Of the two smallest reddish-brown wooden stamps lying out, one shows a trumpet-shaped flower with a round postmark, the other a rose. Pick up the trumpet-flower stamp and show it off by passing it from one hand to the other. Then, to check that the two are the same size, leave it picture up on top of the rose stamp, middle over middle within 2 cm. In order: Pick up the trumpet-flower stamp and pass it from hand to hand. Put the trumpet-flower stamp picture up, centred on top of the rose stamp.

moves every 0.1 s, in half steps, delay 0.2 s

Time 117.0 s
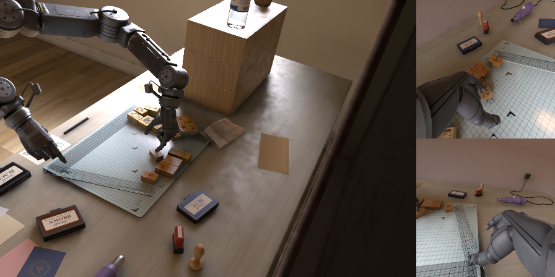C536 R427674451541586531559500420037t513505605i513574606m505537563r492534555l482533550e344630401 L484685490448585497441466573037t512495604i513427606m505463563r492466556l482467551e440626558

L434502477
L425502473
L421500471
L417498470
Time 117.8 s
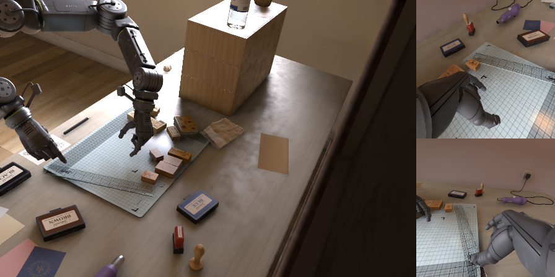C536 R427674451541586531559500420037t513505605i513574606m505537563r492534555l482533550e344630401 L465686482448586498441466573038t512495604i513426605m505463563r492466556l482467551e438621562

L418498468
L418498468
L418498468
L419498470
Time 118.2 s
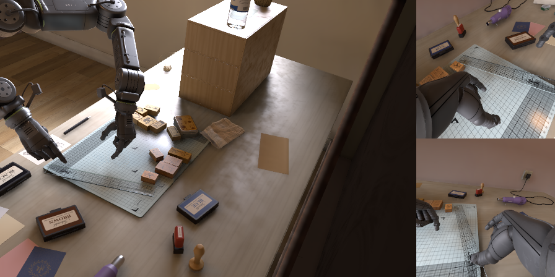C536 R427675451541586531559500420037t513505605i513574606m505537563r492534555l482533550e344630401 L453686477448585498441466573037t512495604i513427606m505463563r492466556l482467551e437620563

L425498473
L434498475
L451498482
R499500502 L464494486
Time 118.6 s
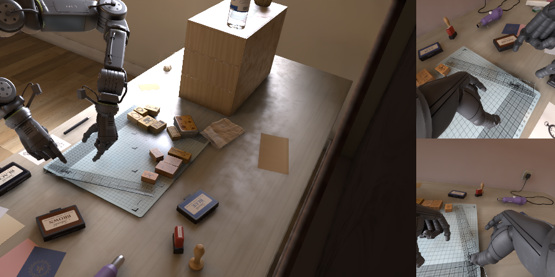C536 R427675451541586531559500420037t513505605i513574606m505537563r492534555l482533550e344630401 L441686472448585498441466573037t512495604i513427606m505463563r492466556l482467551e438621562

R509502510 L480478491
R521506522 L493456490
R538516539 L509426480492500499500
R550526551 L525406468483500499500
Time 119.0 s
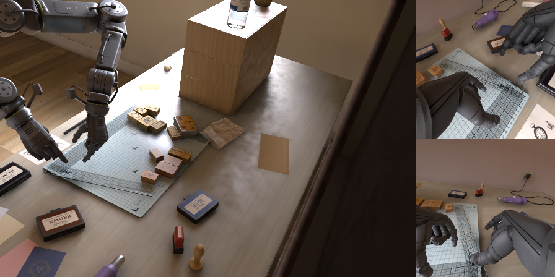C536 R428675452541586531559500420037t513505605i513574606m505537563r492534555l482533550e344630401 L436685470448585497441466573037t512495604i513427606m505463563r492466556l482467551e438623561

R550536551 L540398450475500498500
R542542543501500498500e532540556 L549402439470502498500
R529540528e516548542 L551412435473502497500
R516534518e505546528 L546424442475500498500
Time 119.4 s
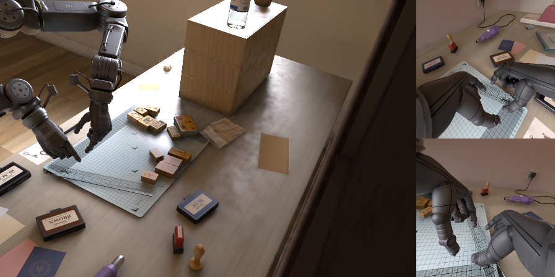C536 R435679459541586531559500420037t513505605i513574606m505537563r492534555l482533550e350633409 L440671464449585490440473576037t512495604i513427606m505463563r492466556l482467551e438621561

R507522510 L536440455479500497500
L523454469486500498500
L513470482490500498500
hold
